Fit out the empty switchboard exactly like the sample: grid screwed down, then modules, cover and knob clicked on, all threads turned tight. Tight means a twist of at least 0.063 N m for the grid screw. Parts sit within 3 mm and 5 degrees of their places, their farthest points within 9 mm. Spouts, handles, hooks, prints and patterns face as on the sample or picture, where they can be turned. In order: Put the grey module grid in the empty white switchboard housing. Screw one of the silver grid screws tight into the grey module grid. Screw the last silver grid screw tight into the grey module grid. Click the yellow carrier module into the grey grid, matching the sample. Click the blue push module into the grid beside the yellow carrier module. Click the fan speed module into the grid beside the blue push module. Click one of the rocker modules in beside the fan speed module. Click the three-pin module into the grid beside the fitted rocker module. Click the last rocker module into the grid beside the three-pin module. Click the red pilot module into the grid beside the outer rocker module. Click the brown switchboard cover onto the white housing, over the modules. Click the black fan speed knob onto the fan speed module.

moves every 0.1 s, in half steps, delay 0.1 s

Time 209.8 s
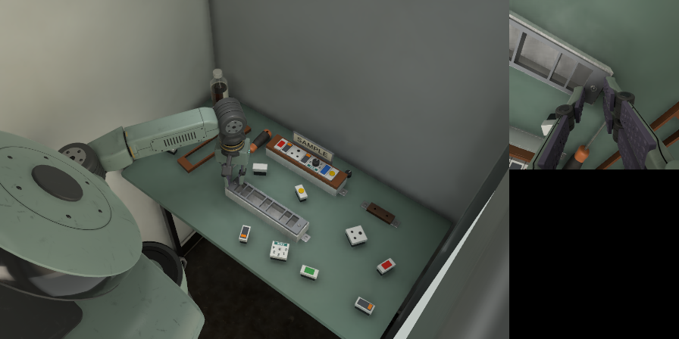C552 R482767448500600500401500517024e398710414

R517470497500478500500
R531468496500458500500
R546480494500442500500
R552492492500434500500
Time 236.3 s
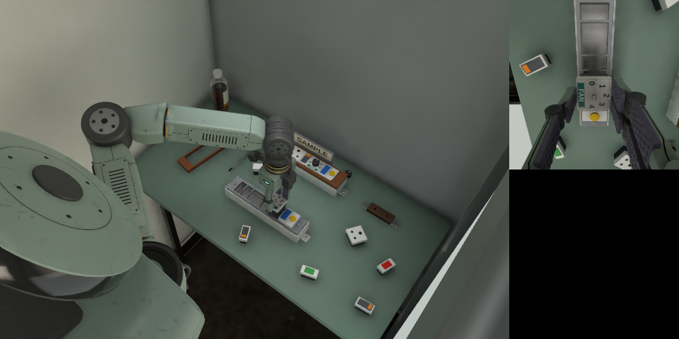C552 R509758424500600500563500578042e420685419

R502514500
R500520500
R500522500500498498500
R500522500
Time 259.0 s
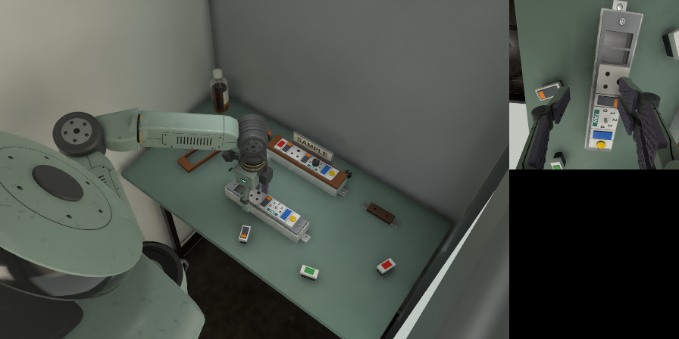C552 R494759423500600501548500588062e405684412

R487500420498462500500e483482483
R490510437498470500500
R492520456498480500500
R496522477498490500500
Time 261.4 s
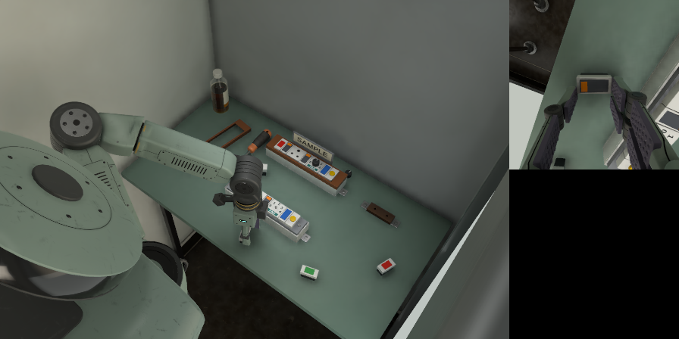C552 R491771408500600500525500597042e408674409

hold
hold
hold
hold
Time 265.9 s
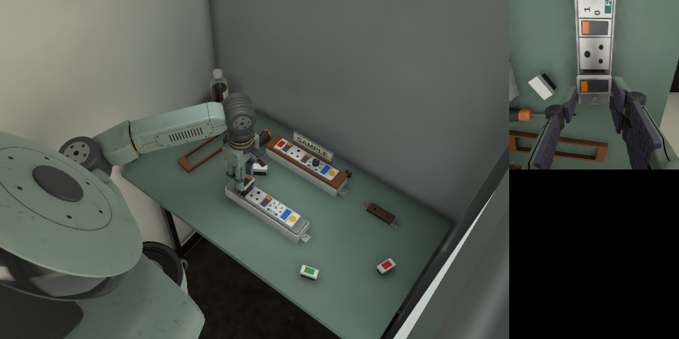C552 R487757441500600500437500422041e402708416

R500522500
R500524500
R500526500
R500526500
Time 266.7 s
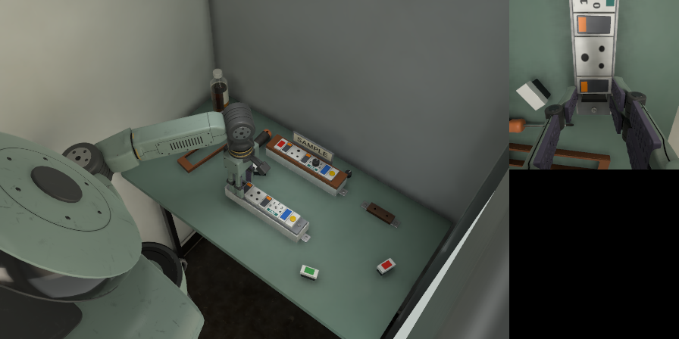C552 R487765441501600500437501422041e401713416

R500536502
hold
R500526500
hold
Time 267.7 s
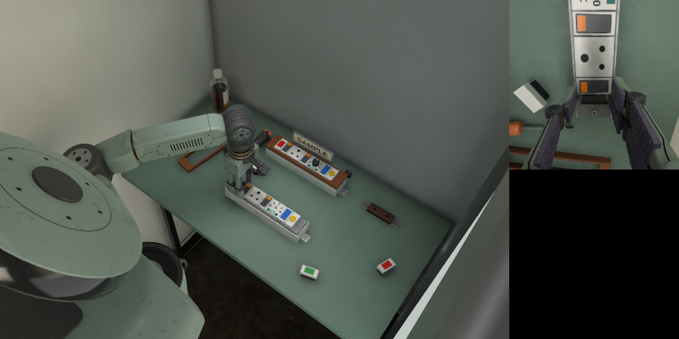C552 R487766441501600500437501423041e401714415

R500498500500498502516
hold
hold
hold
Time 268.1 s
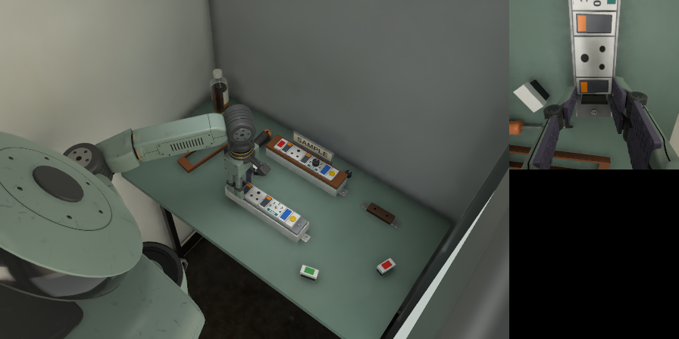C552 R487766441500600500437500422049e401713416

hold
hold
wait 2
R500490500
R502480498
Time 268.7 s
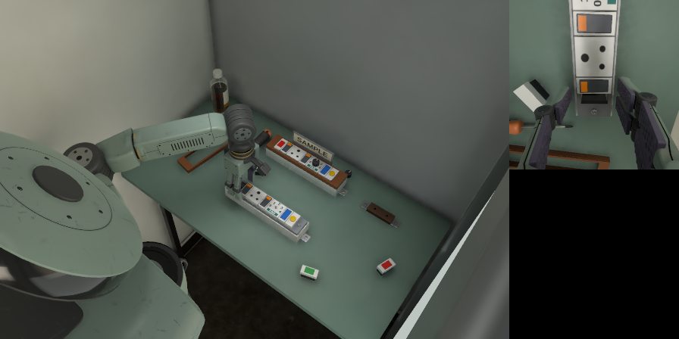C552 R487766441500600500437500422057e401713416

R511466494500502500500
R525460486500504500504
R548468470500506500500
R569486456500508500500
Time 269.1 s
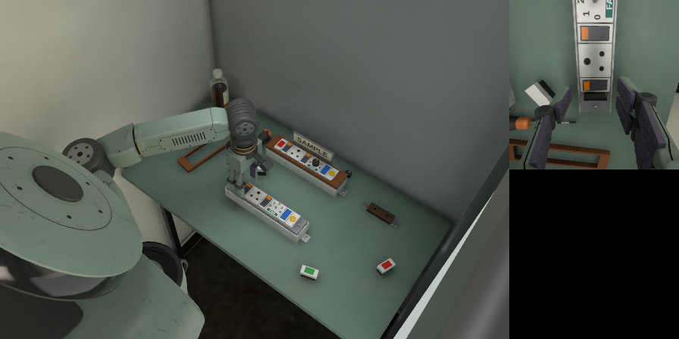C552 R491758439500600500436500423059e406708418

R585496447500510500500
R594498442500510500500
R596500443500510500500
R597502441500510500500e592500528
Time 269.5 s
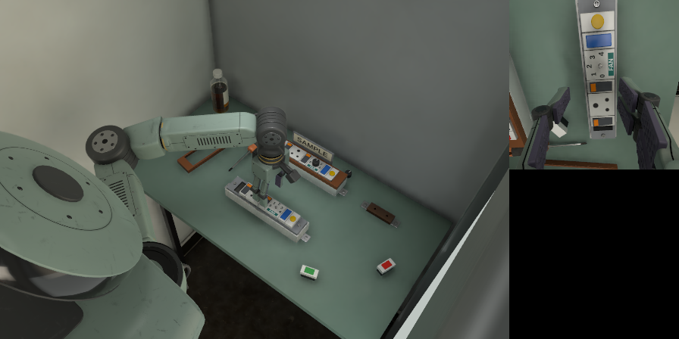C552 R508757428500600500431500428061e418706424

R597500441500512498500
R597500441500512498500
R597500441498510500500
R599500439498510500500
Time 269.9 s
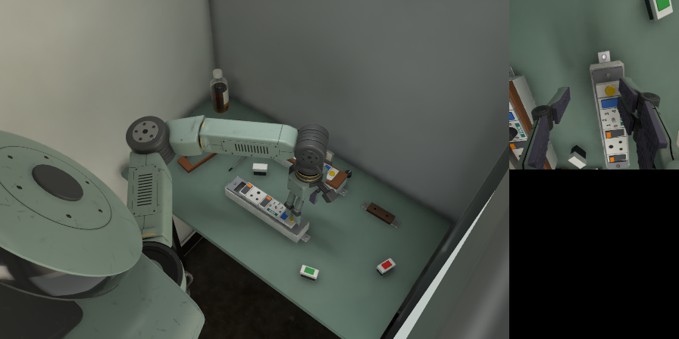C552 R532757414499600500424500435061e447705429

R599500441500512498500
R595500441500512498500
R597500441500510498500
R597502441500510498500
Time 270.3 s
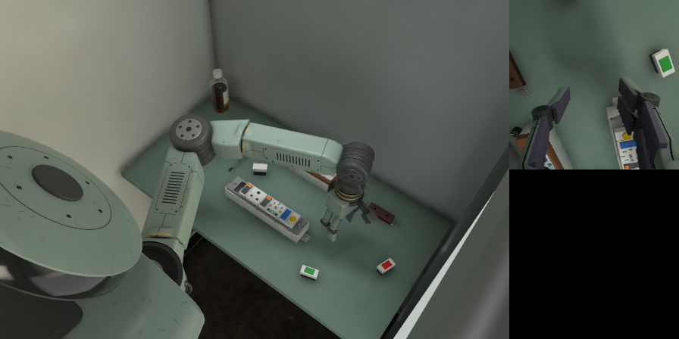C552 R553757400499600500419499441061e470703426

R592500444500510498500
R581502450500510498500
R560516464500508498500e557516476
R539530477
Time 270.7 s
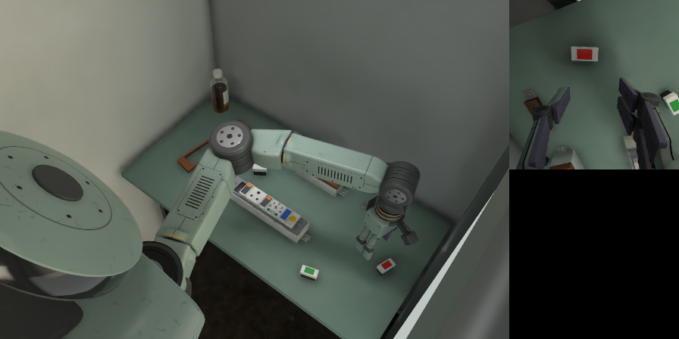C552 R572758388499600500415500447061e489704419

R520532490
R507524497
hold
hold
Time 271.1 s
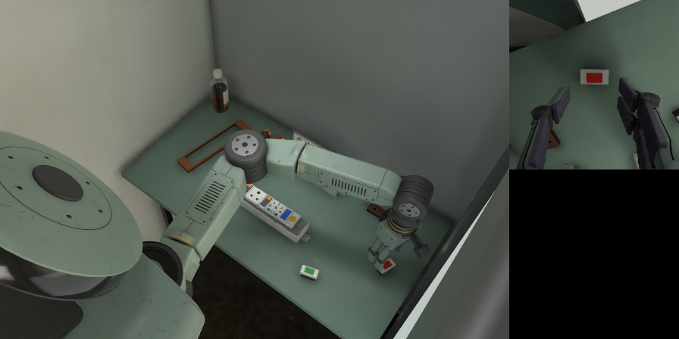C552 R576764386500600500415500448061e491707418

hold
R500500500500502500500
hold
hold
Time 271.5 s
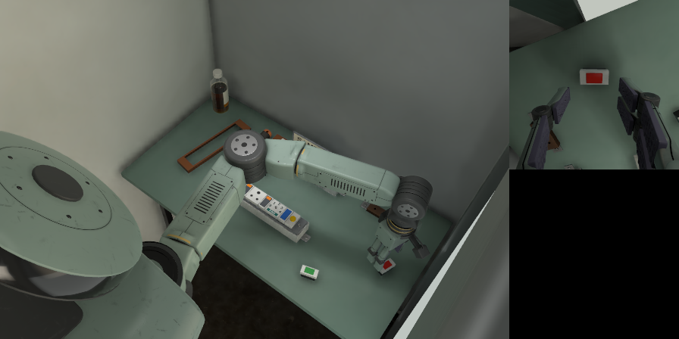C552 R576764386500600500414500448061e491707418

R500510500
R500520500
R500528500
R500528500
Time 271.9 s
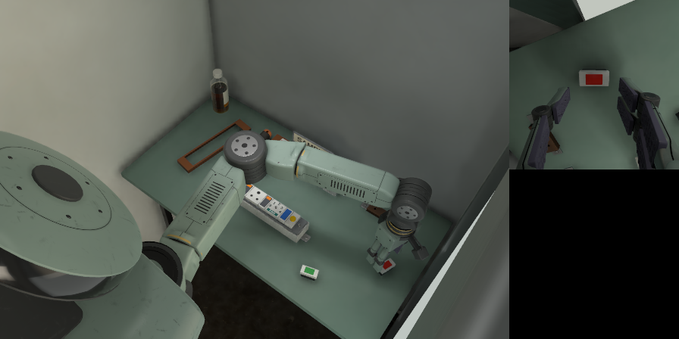C552 R576766386500600500414500449061e491708418

R498526500
R500520500
R500512500
hold
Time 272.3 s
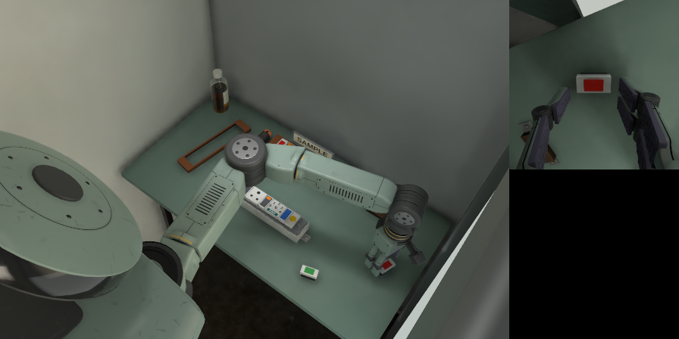C552 R576771386500600500414500449061e491711418

hold
R500500500500498500469
hold
R500500500500500500500
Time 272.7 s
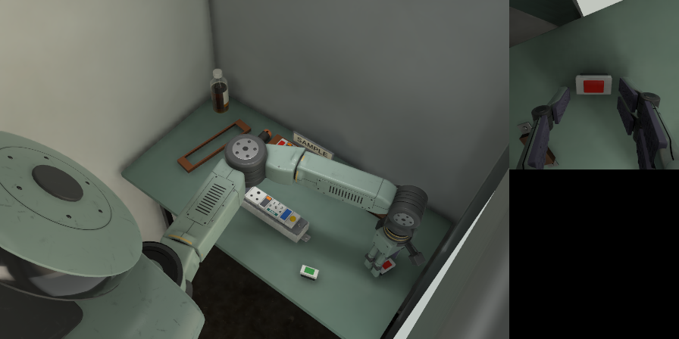C552 R576772386500600500415500448061e491711418

hold
hold
hold
hold
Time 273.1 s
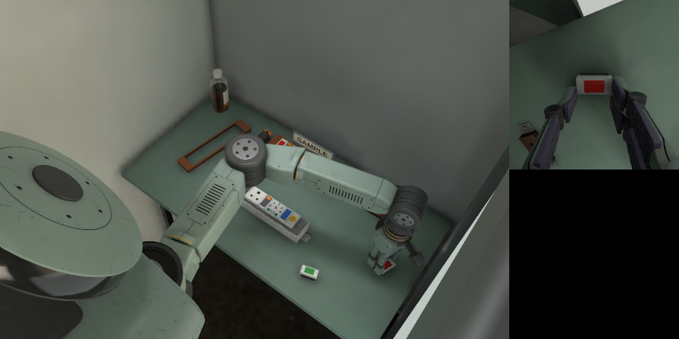C552 R576772386500600500415500448042e491711418

hold
hold
hold
hold
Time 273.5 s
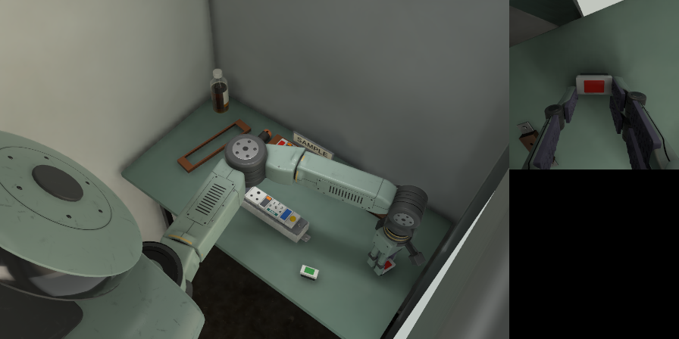C552 R576772386500600500415500448041e491711418

hold
R500490500
R500478500
R500458502
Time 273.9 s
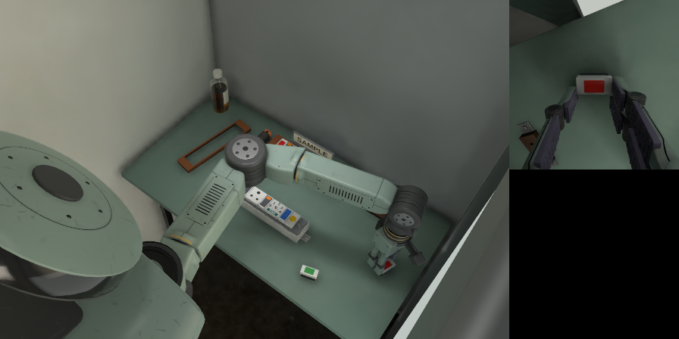C552 R576771386500600500415500448041e491711418

R495442503
R479438512500498500500
R461444523500496500500
R437464541500494500500
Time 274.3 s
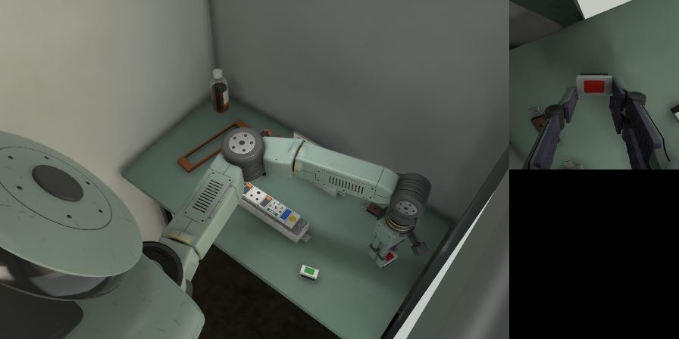C552 R573759388500600500415501447041e486704420

R417482552500492502500
R406494558498490502500
R403498561500488502500
R403498561500488502500e397508519
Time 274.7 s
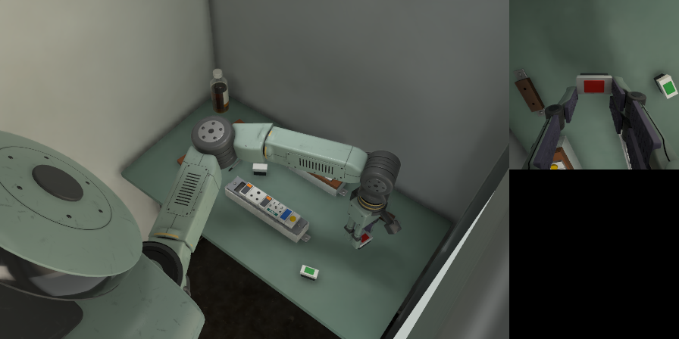C552 R557755398501600500418501443041e471702426

R403498561500490502500e394508513
R403498561500490502500e397508505
R403498561500490502500
R403498559500490500500
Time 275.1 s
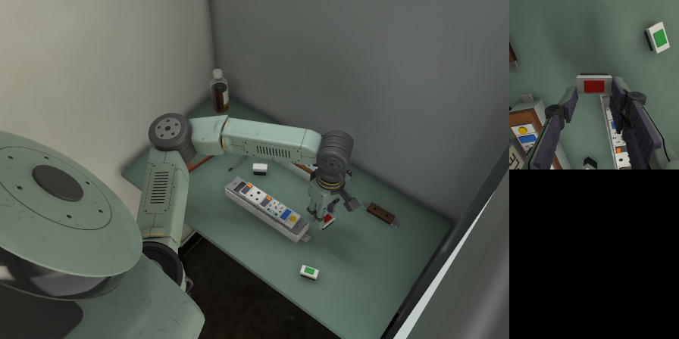C552 R536754412500600500423500436041e447704429

R403498559500490500500
R403496561500490502500
R403496561500490502500
R403498561500488502500
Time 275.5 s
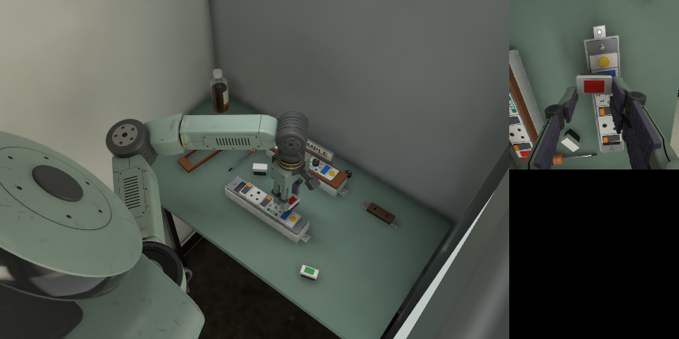C552 R514754425501600500428500430041e424705425

R403498559500488502500
R410498556500490500500e426478462
R419498550502492500500e434470461
R435506541502494502500
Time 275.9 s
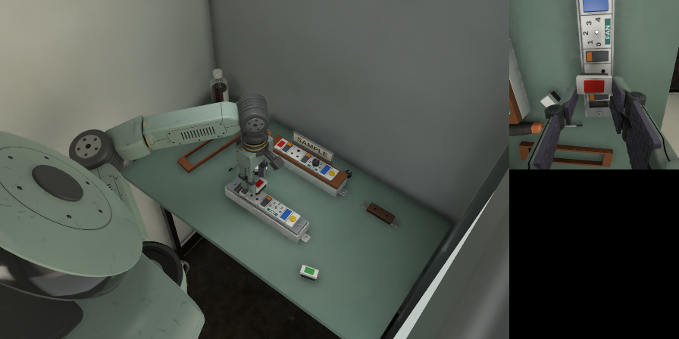C552 R491753439501600500435500424041e403703416

R454518528500494502500
R477524516
R493520505
R500512500
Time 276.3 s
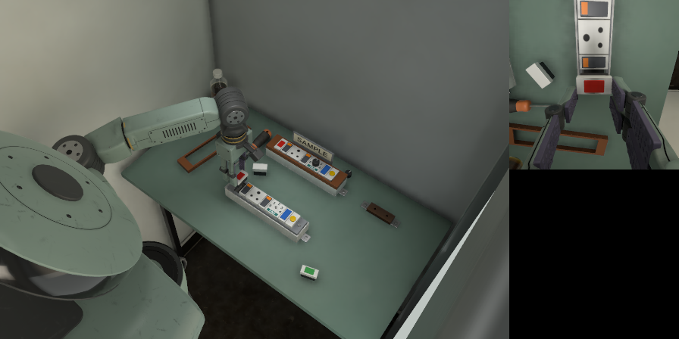C552 R483757445500600500437500422041e399705414

hold
hold
hold
R500506500
R500514500
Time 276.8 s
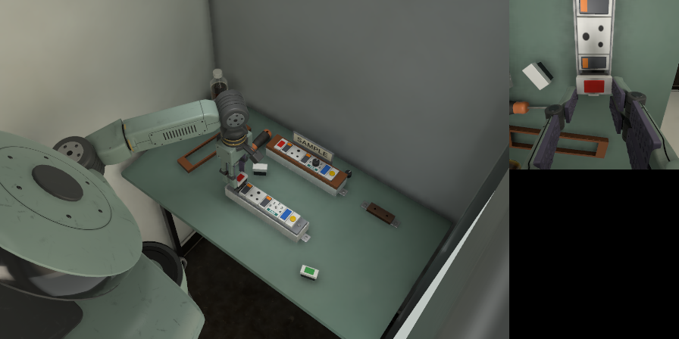C552 R483758445500600500437500422041e399705414

R500520500
R502522500
R502524500
R500524500
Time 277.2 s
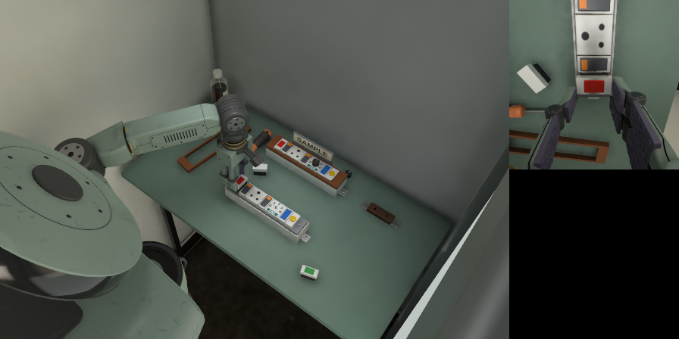C552 R483762445499600500437499422041e399708414

R500524500
R500530500500500500500
R500528500
R500528500
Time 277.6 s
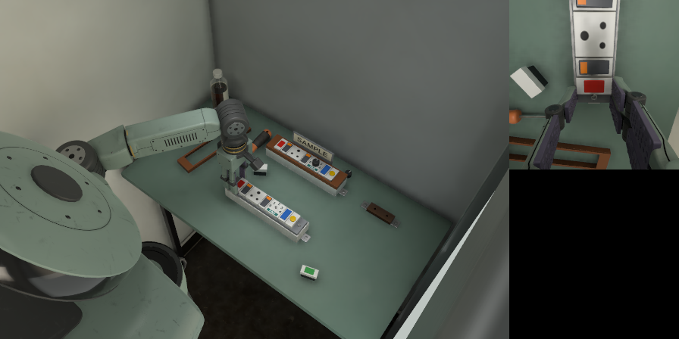C552 R483765445500600500437500422041e398709414

R500532500
R500534500
R502530500
hold
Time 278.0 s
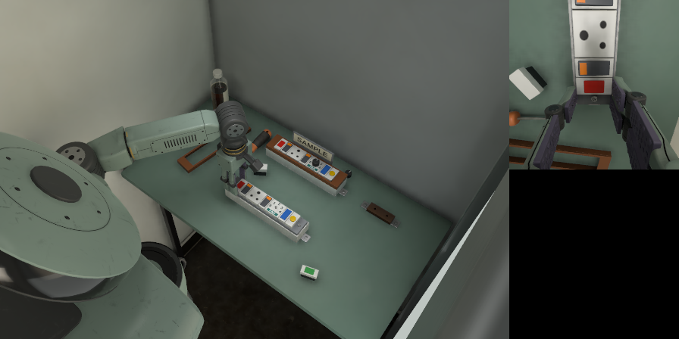C552 R483767445501600500437500422041e398710414

hold
R500520500
R500512500
R500506500
R500500500
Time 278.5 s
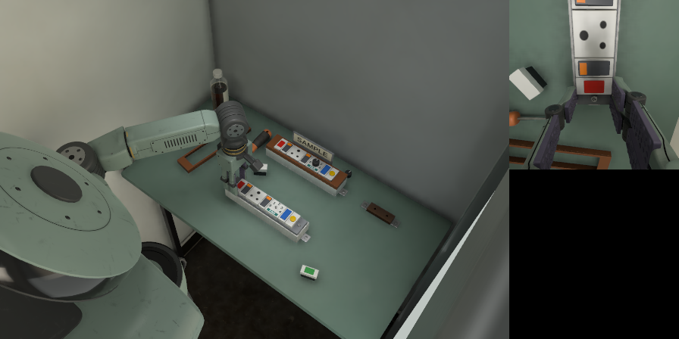C552 R483767445500600500437500422041e398710414

R502498500
R502498500500500500516
hold
hold
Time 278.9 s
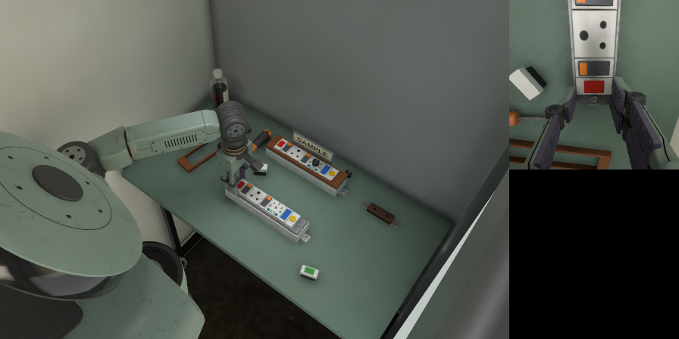C552 R483766445501600500437501422045e398709414

hold
hold
hold
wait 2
R498490500
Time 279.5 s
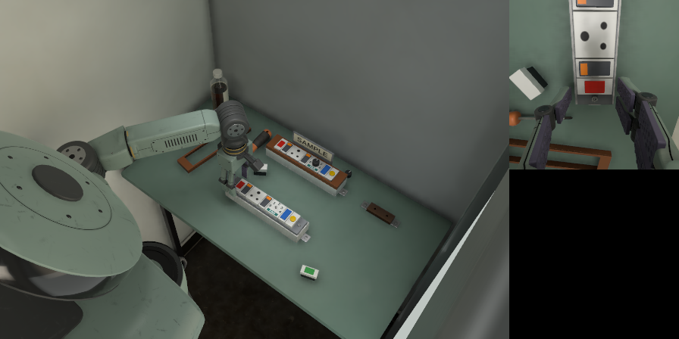C552 R483766445500600500437500422057e398709414

R497480504500496500517
R492472519500484500500
R485472536500468500500
R477482555500448500500
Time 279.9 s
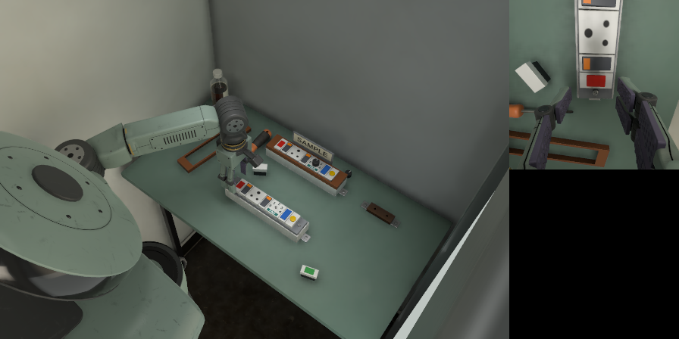C552 R482762446500600500441500419057e398707414

R471492570500436500500
R467498575500432500500
R467500577500428500500
R467500577500428500500e513504508
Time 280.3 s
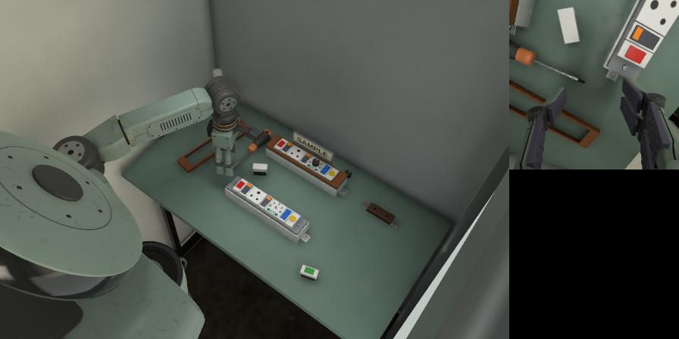C552 R476760461500600500482500402073e399705414

R467500575502430500500
R467500575502430502500
R470500574502432502500
R474508562502442500500
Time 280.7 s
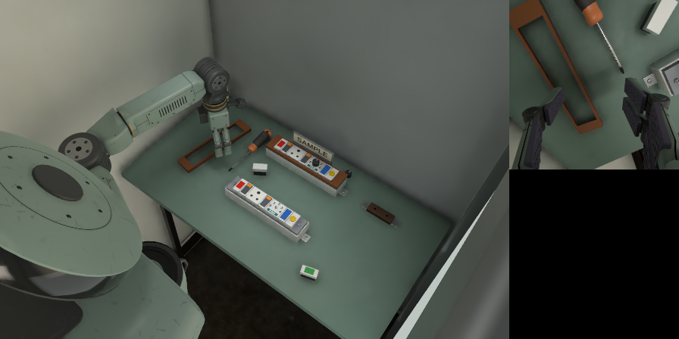C552 R468759480500600499543499410074e405705417

R481518549502456500500
R489522526502476500500
R498522510502490500500
R500514502
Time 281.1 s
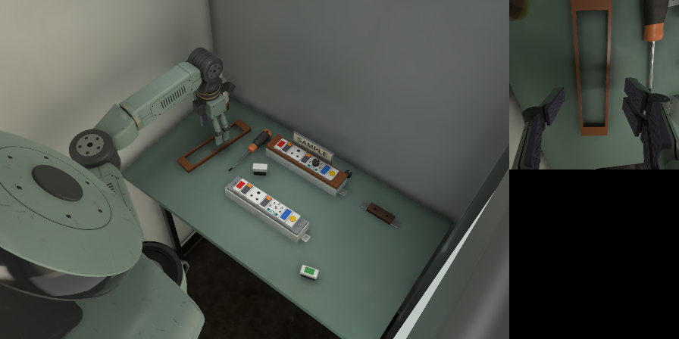C552 R465763488500600499566500425074e407706419

hold
hold
R500508500
R500518500
